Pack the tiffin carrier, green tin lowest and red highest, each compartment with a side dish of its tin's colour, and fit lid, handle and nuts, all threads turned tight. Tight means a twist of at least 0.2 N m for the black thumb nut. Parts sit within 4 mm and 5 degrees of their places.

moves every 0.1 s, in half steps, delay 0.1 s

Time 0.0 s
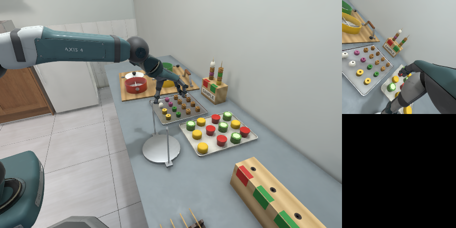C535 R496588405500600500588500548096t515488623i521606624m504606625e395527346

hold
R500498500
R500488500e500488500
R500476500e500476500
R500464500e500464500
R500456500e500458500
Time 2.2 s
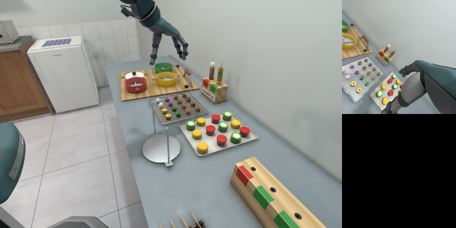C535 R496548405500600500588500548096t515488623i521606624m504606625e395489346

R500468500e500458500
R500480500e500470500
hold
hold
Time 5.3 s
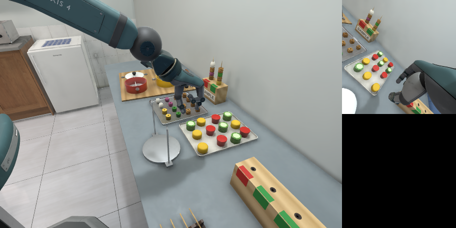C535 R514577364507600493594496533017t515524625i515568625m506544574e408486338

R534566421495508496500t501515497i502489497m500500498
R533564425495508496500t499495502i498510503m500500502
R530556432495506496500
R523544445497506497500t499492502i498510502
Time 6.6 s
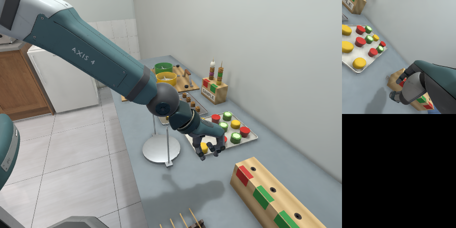C535 R525599339510599487597493524014t515526624i515567625m506544574e421497331

B500500518
B500500529
R499500502 B500500539
R499500502 B500500547
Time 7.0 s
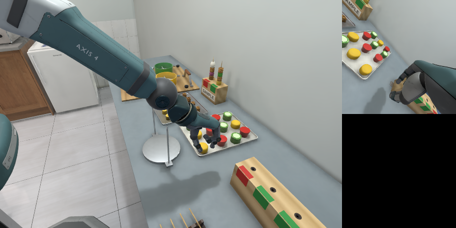C535 R524599350511599488595493530014t515526624i515567625m506544574e421497334

R499500502 B500500555
B500500562
R499500502 B500500569
B500500574
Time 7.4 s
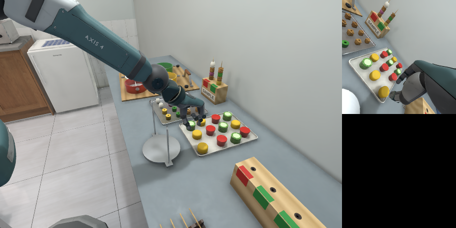C535 R516599379513599490589493545014t515526624i515567625m506544574e418497345

B500500578
B500500582
B500500584
B500500585
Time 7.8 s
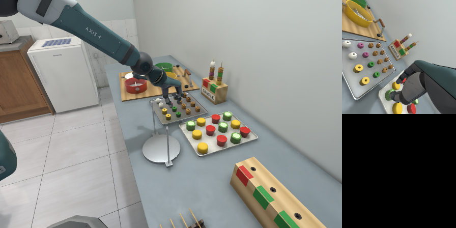C535 R498599416515599493576493564014t515526624i515567625m506544574e410497360

B500500585
B500500584
B500500580
B500500576
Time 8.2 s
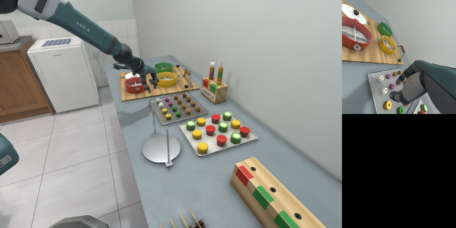C535 R471599449516599497558493581014t515526624i515567625m506544574e399497374

B500500572
B500500566
B500500559
B500500551
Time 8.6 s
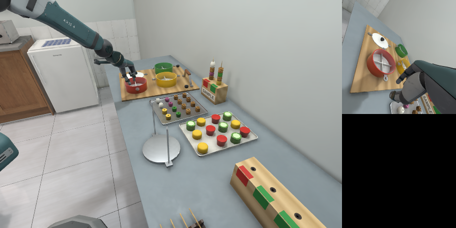C535 R442599472516599500541493591014t515526624i515567625m506544574e386497384

B500500543
R500500500 B500500534
R503500499 B500500525
B500500515
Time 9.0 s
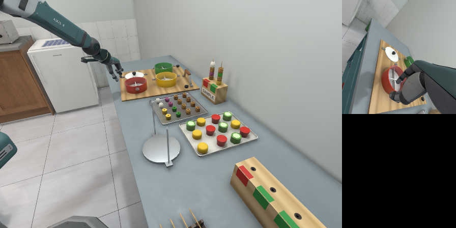C535 R423599482516599502530493595014t515526624i515567625m506544574e377497388

R503500499 B501500505
B507500500
B518500499
B530500500
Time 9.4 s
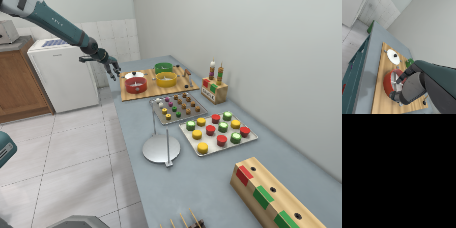C535 R421598484516599502528493596014t515526624i515567625m506544574e376497390

B540500500
B549500499
B557500499
B563500500
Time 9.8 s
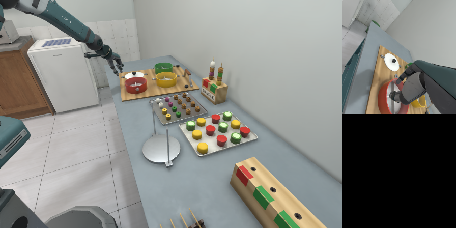C535 R422599502516599502528493596014t515526624i515567625m506544574e376497405

B567500500
B570500500
B570500499
B567500500
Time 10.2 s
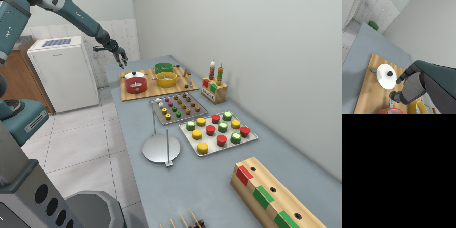C535 R423599530516599502528493596014t515526624i515567625m506544574e377497433

B563500500
B558500500
B550500499
B541500499
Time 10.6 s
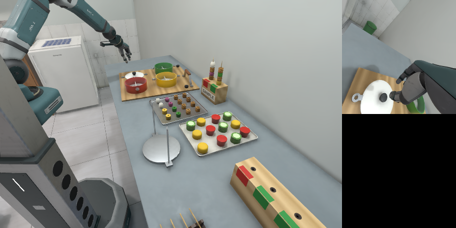C535 R424599556516599502528494596014t515526624i515567625m506544574e378497459

B530500500
B519500500
B508500499
B502500489
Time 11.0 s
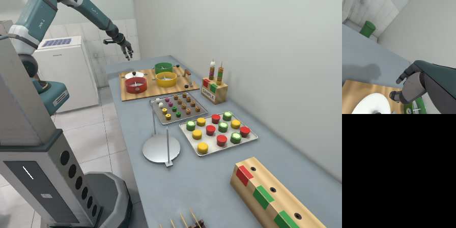C535 R425599567516599502529494596014t515526624i515567625m506544574e379497473

B499500473
R503500499 B500500460
B500500460
B500500475
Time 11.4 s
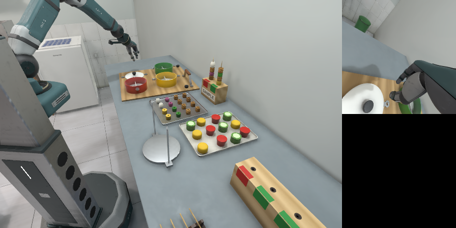C535 R438599560517599501536493593014t515526624i515567625m506544574e383497471

R497498501
R496498500
hold
hold
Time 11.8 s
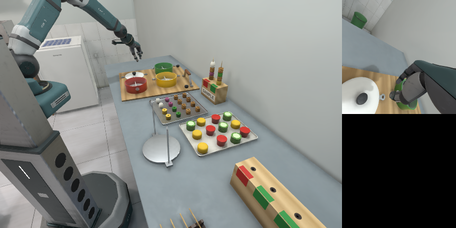C535 R442599558516599500539493592014t515526624i515567625m506544574e386497470

hold
R514504503500502500500
R531508508500504500500
R558518516500506500500
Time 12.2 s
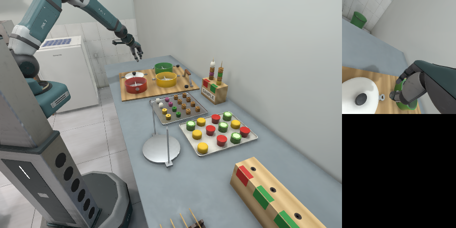C535 R443599558516599500539493592014t515526624i515567625m506544574e387497470

R580524521500508500500
R594528523500510500500
R599528522500510500500
R599526522503510499500
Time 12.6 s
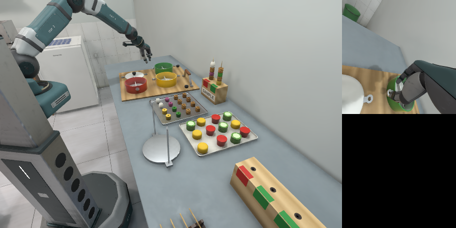C535 R460604563516599498545494589014t515526624i515567625m506544574e394507475

R594526523503510499500
R583524518503508499500
R569520515501506498500
R548512509501504498500
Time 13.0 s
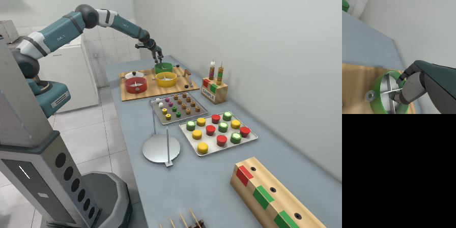C535 R478609567516599498551494586014t515526624i515567625m506544574e404524479

R528506506
R514502503
hold
hold
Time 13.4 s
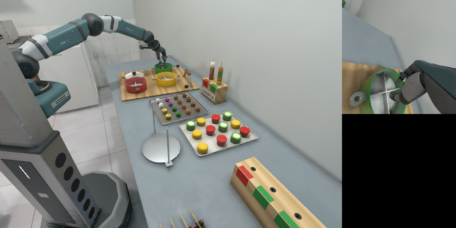C535 R484611568516599498552493585014t515526624i515567625m506544574e407532480

hold
R499508497
R498518495
R500530496
R499538497
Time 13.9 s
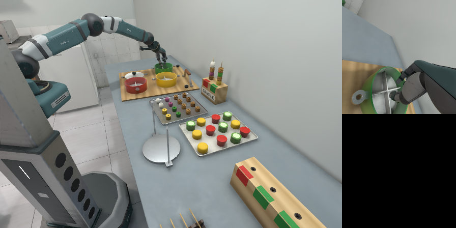C535 R483613568517599498552493585014t515526624i515567625m506544574e407533480

R501540498
R500536500
R500528500
R500520500
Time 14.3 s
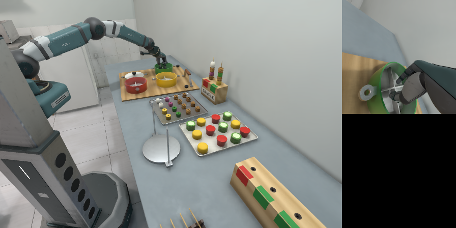C535 R483621567516599498552493585014t515526624i515567625m506544574e408537481

R500510500
hold
hold
Rt500506500i500495500
hold
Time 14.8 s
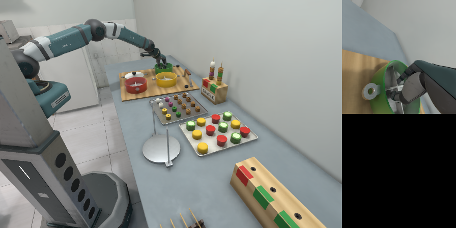C535 R483623567517599498552493585014t515526624i515567625m506544574e409538481

Ri500495500
Rt500505500i500495500
Rt500504500i500495500
Rt500505500i501495500
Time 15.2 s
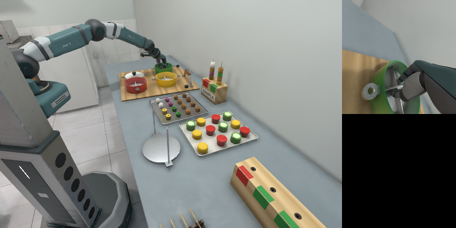C535 R483623567517599498552493585003t515533625i515561626m506544574e409538481

Rt500505500i500499500
Rt500501500i500498500
Rt501504498i501494498m500500499
Rt501508497i502489496m500500497
Rt501512496i502486495
Rt501510497i502490497m500500497
Rt501506498i501495498m500500497
Rm500500497
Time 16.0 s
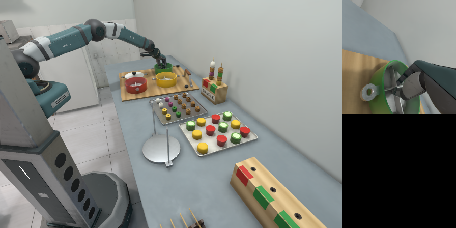C535 R483623567517599498552493585000t515536624i516556625m506544571e409539481

Rm500500497
Rm500500497
hold
R500498500501502503500m500500497
R500498500503506503500
R501498498504508506500
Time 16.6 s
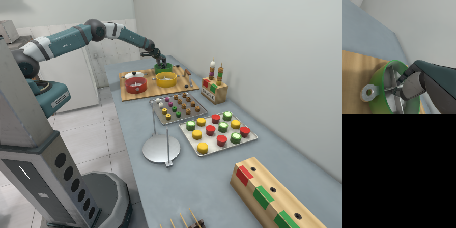C535 R483623567516599498553493585000t515536624i516557625m506544566e409539481

R501498498504510506500
R503498499505510508500
R503498499505512508500
R501498498507514509500
